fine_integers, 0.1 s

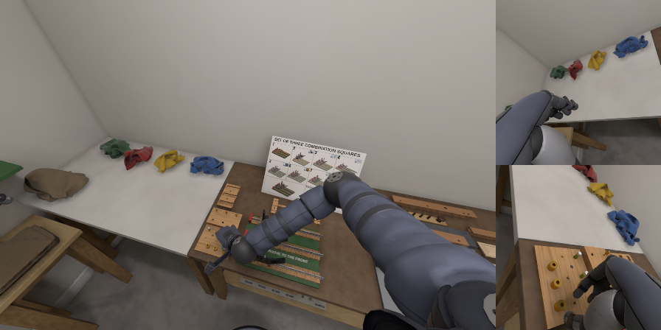R 442 -4 40, 6 2 -100, 93 35 7, 10, tips 15 28 125, 15 64 125, 7 43 74, -9 40 66, -21 39 59. L 372 371 479, 0 0 -100, -100 0 0, 96, tips 15 12 123, 21 -106 124, 4 -106 125, -13 -107 122, -28 -104 102. Base. Camera 131 -19 746, 72 -18 -68, -24 -97 0
44212,-424,4022,17692,25495,852,1023,1512,2847,12472,1548,6421,12545,660,4320,7416,-945,3999,6645,-2110,3894,5939,37160,37092,47851,22214,-22200,20,9600,1508,1200,12308,2108,-10566,12423,399,-10620,12530,-1252,-10690,12154,-2813,-10437,10222,0,0,0

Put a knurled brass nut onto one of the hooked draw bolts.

44019,400,2599,17712,25480,841,982,1523,2856,12473,1538,6426,12547,605,4326,7435,-951,4001,6661,-2129,3921,5900,37170,37092,47853,22215,-22199,24,9600,1507,1200,12308,2108,-10566,12423,399,-10619,12530,-1252,-10690,12154,-2813,-10437,10222,1,0,0
